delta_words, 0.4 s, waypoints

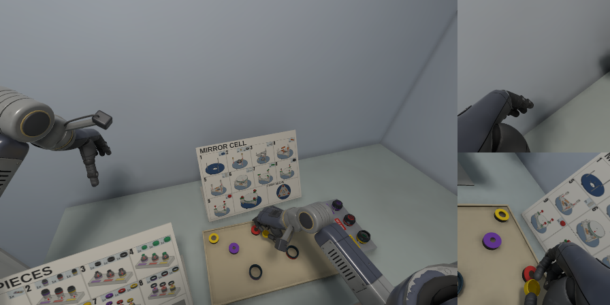R 127 652 361, 0 100 0, -72 0 70, 10, tips 18 28 106, 18 63 108, 7 44 68, -10 41 61, -21 40 55. L -332 352 382, 0 100 0, 24 0 -97, 96, tips 15 12 123, 21 -106 124, 4 -106 125, -13 -107 122, -28 -104 102. Base. Camera 716, 0 63 78, 100 0 0

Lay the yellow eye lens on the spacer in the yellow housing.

R right 152 up 17 away 44 tipaway 0 close 3t500501499i501496499m500500501r500500500l500500500 L right 1 tipaway 0 B500500500
